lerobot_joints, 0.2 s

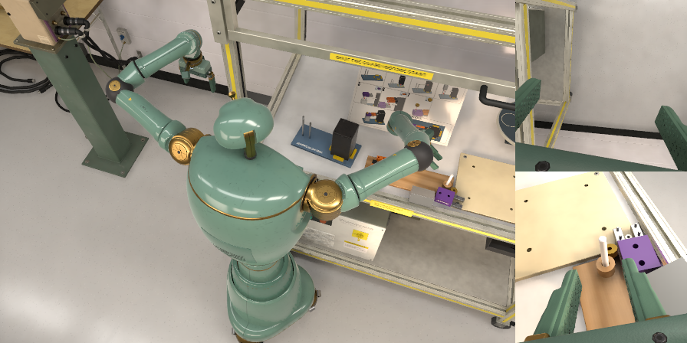R joints 104 43 -133 80 -155 117 91, 493 -511 117, -10 -82 -57, -99 5 10, 40. L joints 154 76 -132 115 153 -125 80, 351 396 289, 0 0 -100, 0 100 0, 110. Torso joints 428. Base. Camera -584 -421 1539, 45 29 -84, 45 -89 -7
{"right_j1.pos": 103.9, "right_j2.pos": 42.6, "right_j3.pos": -133.3, "right_j4.pos": 79.9, "right_j5.pos": -154.8, "right_j6.pos": 117.1, "right_j7.pos": 91.1, "right_grip.pos": 36, "left_j1.pos": 153.7, "left_j2.pos": 76.2, "left_j3.pos": -131.7, "left_j4.pos": 115.4, "left_j5.pos": 152.7, "left_j6.pos": -125.1, "left_j7.pos": 80.0, "left_grip.pos": 100, "t1.pos": 428.0, "forward.pos": 0.0, "left.pos": 0.0, "turn_left.pos": 0.0}

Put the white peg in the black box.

{"right_j1.pos": 102.6, "right_j2.pos": 41.8, "right_j3.pos": -134.3, "right_j4.pos": 78.7, "right_j5.pos": -158.5, "right_j6.pos": 118.3, "right_j7.pos": 97.5, "right_grip.pos": 36, "left_j1.pos": 153.7, "left_j2.pos": 76.2, "left_j3.pos": -131.7, "left_j4.pos": 115.4, "left_j5.pos": 152.7, "left_j6.pos": -125.1, "left_j7.pos": 80.0, "left_grip.pos": 100, "t1.pos": 428.0, "forward.pos": 0.0, "left.pos": 0.0, "turn_left.pos": 0.0}
